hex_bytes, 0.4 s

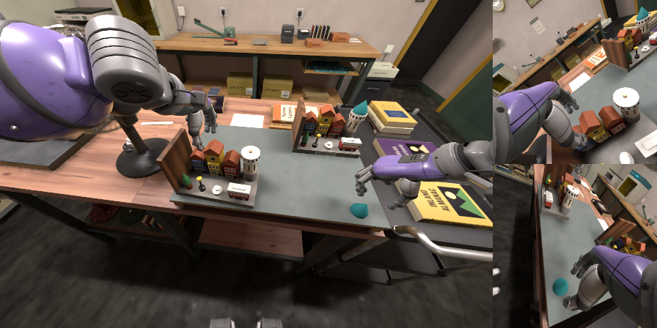R 314 349 201, 11 99 -13, -66 17 73, 46, tips 15 16 124, 23 78 126, 7 77 125, -10 40 66. L -102 261 320, 1 100 3, -21 3 -98, 51, tips 15 -14 124, 24 -79 126, 6 -80 125, -10 -40 66. Base. Head 0 49. Camera 467, 0 75 66, 100 0 0

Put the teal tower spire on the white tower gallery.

8428518518197FC7C183C800800800800800800800800800800800800499A466EA7E47F08DA78B800800800800800800800800800800800800800800800800800
